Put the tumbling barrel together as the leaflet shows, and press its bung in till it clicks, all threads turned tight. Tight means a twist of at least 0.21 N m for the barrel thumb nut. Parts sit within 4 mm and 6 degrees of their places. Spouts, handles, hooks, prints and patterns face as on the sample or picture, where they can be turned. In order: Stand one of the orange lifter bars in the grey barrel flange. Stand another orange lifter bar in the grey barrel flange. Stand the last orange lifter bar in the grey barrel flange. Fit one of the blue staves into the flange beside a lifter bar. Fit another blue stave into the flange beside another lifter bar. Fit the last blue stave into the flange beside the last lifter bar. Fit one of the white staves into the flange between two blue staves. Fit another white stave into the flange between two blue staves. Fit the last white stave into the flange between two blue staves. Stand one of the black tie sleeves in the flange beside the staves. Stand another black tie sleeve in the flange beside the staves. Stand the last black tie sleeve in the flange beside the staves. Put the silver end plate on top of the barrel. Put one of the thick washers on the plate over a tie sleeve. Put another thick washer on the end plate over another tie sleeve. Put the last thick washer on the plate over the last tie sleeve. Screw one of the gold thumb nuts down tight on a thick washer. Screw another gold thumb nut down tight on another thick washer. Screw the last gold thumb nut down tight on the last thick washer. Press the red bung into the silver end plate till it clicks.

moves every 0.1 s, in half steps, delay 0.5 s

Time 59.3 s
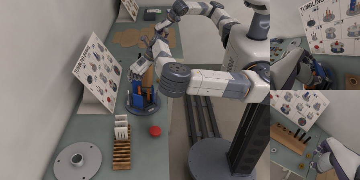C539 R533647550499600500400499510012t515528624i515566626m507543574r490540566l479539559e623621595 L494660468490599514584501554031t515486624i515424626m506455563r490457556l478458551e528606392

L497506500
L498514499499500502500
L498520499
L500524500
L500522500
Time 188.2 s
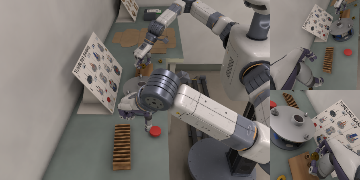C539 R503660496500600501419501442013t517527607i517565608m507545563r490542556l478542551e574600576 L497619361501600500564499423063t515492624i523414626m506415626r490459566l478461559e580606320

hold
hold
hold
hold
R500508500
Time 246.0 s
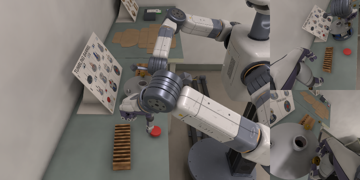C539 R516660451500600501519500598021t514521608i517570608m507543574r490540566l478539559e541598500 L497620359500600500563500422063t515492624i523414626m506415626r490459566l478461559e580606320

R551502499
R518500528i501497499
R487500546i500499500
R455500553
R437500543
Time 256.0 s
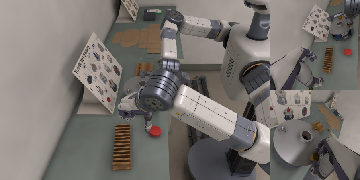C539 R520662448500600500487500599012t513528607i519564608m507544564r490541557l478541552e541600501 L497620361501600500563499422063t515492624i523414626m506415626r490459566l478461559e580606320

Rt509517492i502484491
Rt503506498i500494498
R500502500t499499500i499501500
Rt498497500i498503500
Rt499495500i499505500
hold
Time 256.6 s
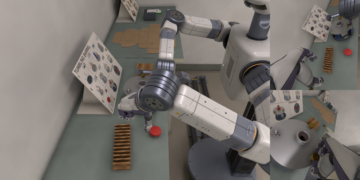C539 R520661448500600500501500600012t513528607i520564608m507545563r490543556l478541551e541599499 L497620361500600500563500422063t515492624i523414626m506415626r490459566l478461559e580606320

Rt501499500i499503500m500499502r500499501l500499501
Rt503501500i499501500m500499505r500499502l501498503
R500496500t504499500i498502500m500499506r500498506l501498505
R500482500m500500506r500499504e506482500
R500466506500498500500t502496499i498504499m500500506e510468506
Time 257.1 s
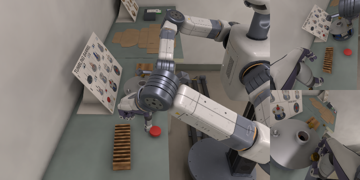C539 R520662448500600500502500600018t512524607i520568608m507545563r490543556l478541551e541599499 L497620361501600500563500422063t515492624i523414626m506415626r490459566l478461559e580606320

R505464531500490500500m500500505r500498503l500500502e510462535
R509476563500480500500r500498503e509464570
R512494594500470500500i500501500r500499503l500500502e517446594
R512508610500466500500r500500502e532432598
R515516615500464500500l500500502e536444606
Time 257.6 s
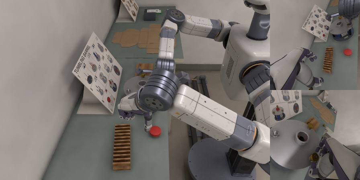C539 R520659449500600500502500600021t516522607i517571608m507544570r490541561l479539556e542596499 L497620361501600500563500422063t515492624i523414626m506415626r490459566l478461559e580606320

R516520614501462498500m500500501r500501502e535468614
R516524614501462498500e543470607
R515526615501462498500l501500501e550474608
R515524615500464500500e555490615
R516524614500464500500e556520629
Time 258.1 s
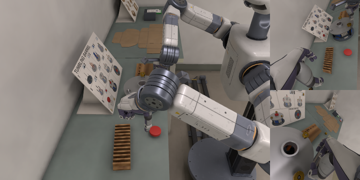C539 R522657467499600500481500598024t516520606i517574607m507544574r490539564l478539558e545586515 L497620361500600500563500422063t515492624i523414626m506415626r490459566l478461559e580606320

R516524614500464500500e566534632
R515526615500464500500e581538630
R515524612500464500500e598544625
R516524611500464500500e614574628
R516526611502464501500e629606626
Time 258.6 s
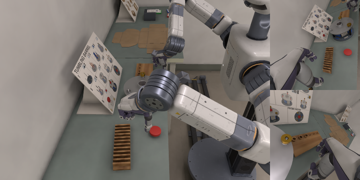C539 R526663498500600500448500586024t516520606i517574607m507544574r490540566l479539560e559581549 L497620361500600500563500422063t515492624i523414626m506415626r490459566l478461559e580606320

R516528614502464501500e649620611
R515530615502464501500e662618585
R515530612500464500500
R515532602502468501500
R513532587502472501500
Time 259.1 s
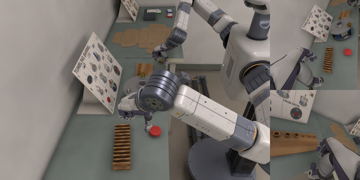C539 R530669523500600499426501567024t516520606i517574607m507544574r490540566l479539560e577591575 L497620360500600500563500422063t515492624i523414626m506415626r490459566l478461559e580606320

R509534563500480500500
R505532541500486500500
R502520520
hold
R500500500
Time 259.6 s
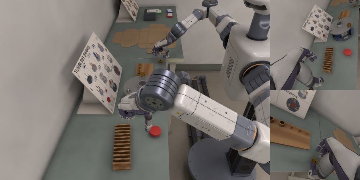C539 R533676550500600500410500543024t516520606i517574607m507544574r490540566l479539560e615617594 L497619361500600500563500422063t515492624i523414626m506415626r490459566l478461559e580606320

hold
hold
R500516500
R503530500
R503538500
R503536500t501504500i501495500
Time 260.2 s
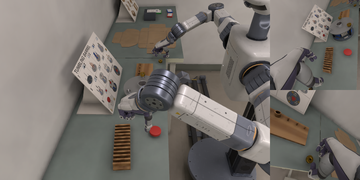C539 R534681557500600500407500536024t516520606i517574607m507544574r490540566l479539560e627623595 L497620361500600500563500422063t515492624i523414626m506415626r490459566l478461559e580606320

R500530500
R500524500i500495500
Rt500503500i500495500
R500506500i500495500
Rt500503500i500495500
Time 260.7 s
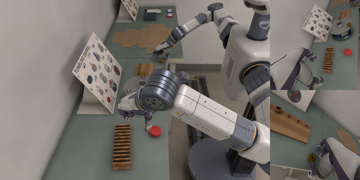C539 R534687557500600500407500536024t516520606i517574607m507544574r490540566l479539560e626623595 L497620361500600500563500422063t515492624i523414626m506415626r490459566l478461559e579606320

Rt500503500i500500501
Rt500499500i500499500
Rt500501499i500497498m500500499r500500499l500500499
R500500500t500503498i501494497m500500497r500500497l500500497
Rt501506498l501500497
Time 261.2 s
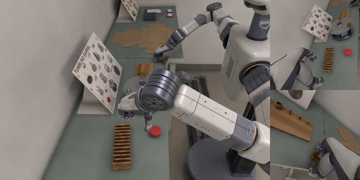C539 R534691557500600500407500536015t517525606i517565608m507544574r490540566l479539560e625623595 L497620361500600500563500422063t515492624i523414626m506415626r490459566l478461559e579606320

Rm500500497r500500497
R500488500t500505499i501493498m500500497r500500497l501501497
R498470499m500500497
R493444486500496500500m500500497r500500497
R484424466500492500500m500500497r500500497l500500498
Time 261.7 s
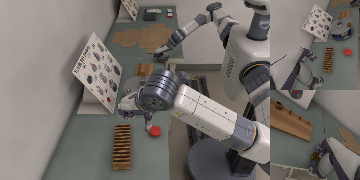C539 R534691557500600500407500536013t517526606i518565607m507544573r490540564l479539558e625623595 L497620361500600500563500422063t515492624i523414626m506415626r490459566l478461559e580606320

R473420443501488498500
R463430424501486498500m500500497r500501497l500500498
R456444410500484500500
R454454403500484500500m500500497l500501498
R452462399500482500500
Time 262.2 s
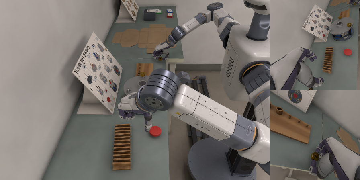C539 R534684555500600500406500534012t518527607i517565608m507544568r490540560l479540554e625623595 L497619361500600500563500422063t515492624i523414626m506415626r490459566l478461559e579606320

R451468398500482500500m500501498r499501499
R449470396500480500500
R451472398500480500500
R452472396499482502500r500502499l500501500
R452472396497482500500
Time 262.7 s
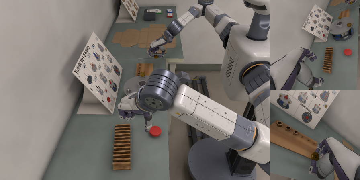C539 R524669535500600500403500522012t518527607i517565608m507544564r490541557l479541552e607613593 L497620361500600500563499422063t515492624i523414626m506415626r490459566l478461559e579606320

R451472398499482502500
R451472398500480500500e422468428
R451472398500480500500e429470426
R451470398499482502500e434478426
R452472396499482502500e438484421
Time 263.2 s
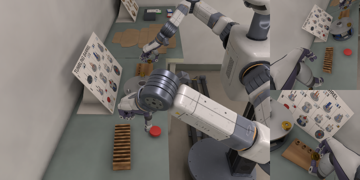C539 R512661510500600501400500506013t518527607i517565608m507545563r490543556l478542551e581603581 L497620361500600500563499422063t515492624i523414626m506415626r490459566l478461559e579606320

R452474399500482500500e444486421
R451474398500480500500e448488416
R451476398499480502500
R452480399499482502500
R452488399499482502500
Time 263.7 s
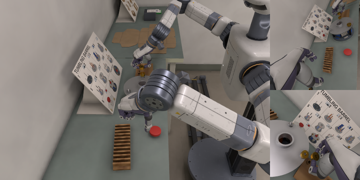C539 R499654482500600500401500489013t518527607i517565608m507545563r490543556l478542551e559595560 L497620361500600500563499422063t515492624i523414626m506415626r490459566l478461559e580606320

R461506417499486502500
R476532448499490502500
R490544481
R497538497
R499524502
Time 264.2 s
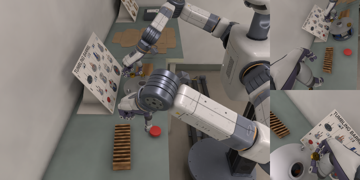C539 R487649456500600500404501473013t518527607i517565608m507545563r490543556l478542551e547594538 L497620361500600500563499422063t515492624i523414626m506415626r490459566l478461559e580606320

hold
hold
hold
hold
hold
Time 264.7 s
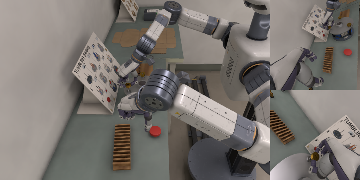C539 R484656450500600500405500469013t518527607i517565608m507545563r490543556l478542551e543599532 L497619361500600500563499422063t515492624i523414626m506415626r490459566l478461559e580606320

hold
R500508500
R500516500t498504498
R500522500
R500520500
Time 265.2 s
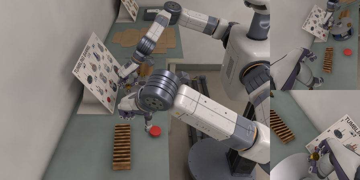C539 R484657449500600500405500469013t518527607i517565608m507545563r490543556l478542551e543599532 L497620361500600500563500422063t515492624i523414626m506415626r490459566l478461559e580606320

hold
hold
hold
R502504501500516500500
R502504501501536498500
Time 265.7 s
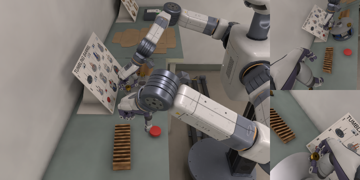C539 R484660449500600500405500469013t516527607i517565608m507545563r490543556l478542551e543601532 L497620361500600500563500422063t515492624i523414626m506415626r490459566l478461559e580606320

R502504501501570498500
R502504501501600498500
R503504500502620501500
R503502500502624501500e485520388
R503502497502624501500e483566394
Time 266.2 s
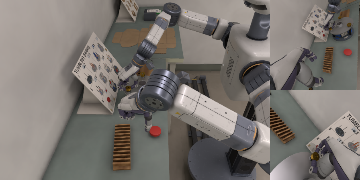C539 R484661449500600500402500478012t516528606i517565608m507545563r490543556l478542551e543600530 L497620361500600500563500422063t515492624i523414626m506415626r490459566l478461559e580606320

R504502498500610500500t501503499i501495498e485578403
R503504500501532498500t501501499i501498499
R505502504501454498500t500499500i500501500
R520500520500438500500t499496501i499503500
R531498534500468500500t499495501i499503500
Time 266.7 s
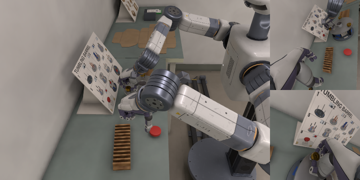C539 R484661449500600500425500566012t515528606i517565608m507545563r490543556l478542551e539603507 L497620360500600500563500422063t515492624i523414626m506415626r490459566l478461559e580606320

R511500528500492500500t499497500
R477498509t501499500i500502500m500499505r500498503l501498502
R449500483m500499506r500499503l500499503e496518471
R440500462t501500500i500501500m500500506r500498507l501498506e494532442
R454502453t503500499m500500506r500499504l500499503e495530432
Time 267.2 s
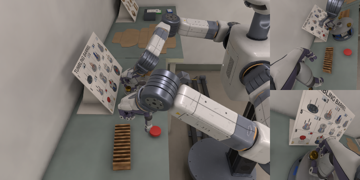C539 R488661453500600500421500561017t515525607i517568608m507545563r490543556l478542551e539606514 L497619361500600500563500422063t515492624i523414626m506415626r490459566l478461559e580606320

R467502459t508503498r500500502e498518443
R504506474t504503497r500500502l500500502e501502480
R546502492t501501500m499500502l501499502e500498513
R571496518l501499503
R570494538r500500502l500500502e502484565
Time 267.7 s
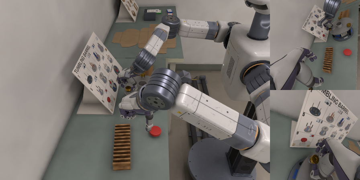C539 R481660449500600500420500560022t512520609i517570608m507544569r490541561l478540555e538609510 L498619361500600500563500422063t515492624i523414626m506415626r490459566l478461559e580606320

R548500549t499500500e504482564
R526502543i500492498l500500501
R485500527r500499501
R451500508i500499500m500500501
R432502481
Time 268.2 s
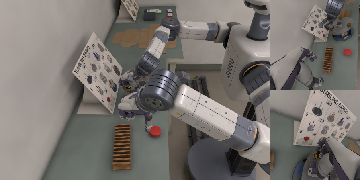C539 R486660447499600500421499561022t518524607i517577609m506544573r490541564l479539558e538610507 L497619360500600500563500422063t515492624i523414626m506415626r490459566l478461559e580606320

R433502461i500501500e496518436
R452502451e497520432
R465506455t510503498
R501506474t506504497
R546502492t501501499
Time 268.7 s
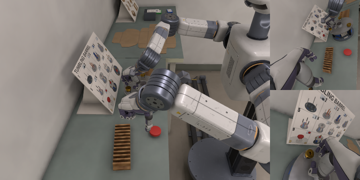C539 R484661453501600501421500561019t513523606i517570608m506544574r490540566l478539560e538608513 L497620361500600500563500422063t515492624i523414626m506415626r490459566l478461559e580606320

R573494520
R570496538
R546502547e503484561
R522502542i500492498
R484498528
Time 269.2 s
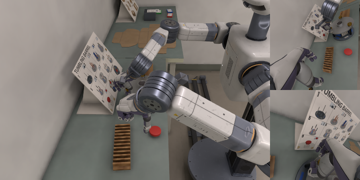C539 R479662444501600501421500561019t518524606i517571608m506544574r490540566l478539560e538611503 L496620360501600500563499422063t515492624i523414626m506415626r490459566l478461559e580606320

R454500508i500499500
R433502483e495516459
R433502461e497520439
R451502450
R465506455t509503499
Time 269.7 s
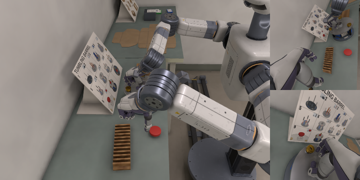C539 R490661454500600500421500561019t517524606i517570607m506544574r490540566l478539560e539608517 L497619361500600500563500422063t515492624i523414626m506415626r490459566l478461559e580606320

R504508474t504504498
R545502494t501501500
R571494521t499500500
R570494538
R548502549e504486564
